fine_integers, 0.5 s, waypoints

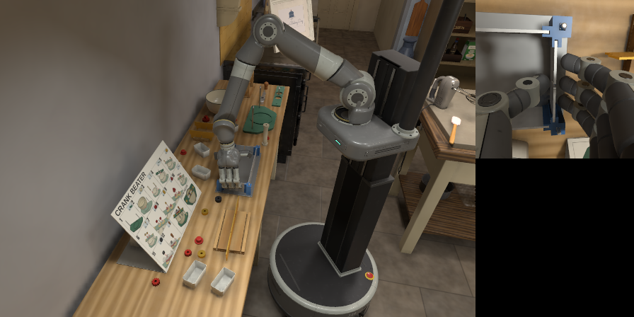R 490 -134 56, -9 19 -98, 51 85 12, 11, tips 0 -19 176, 30 16 178, 0 16 178, -30 16 178. Base. Camera 847 910 1036, -27 -75 -61, -94 33 1
48972,-13441,5647,-7877,-28908,-2393,1128,0,-1869,17564,3034,1575,17792,0,1589,17783,-3034,1615,17795,0,0,0

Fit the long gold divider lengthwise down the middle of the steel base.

48980,-13446,7250,-7879,-28906,-2393,1296,0,-1888,17560,3034,1670,17794,0,1684,17786,-3034,1710,17797,0,0,-1
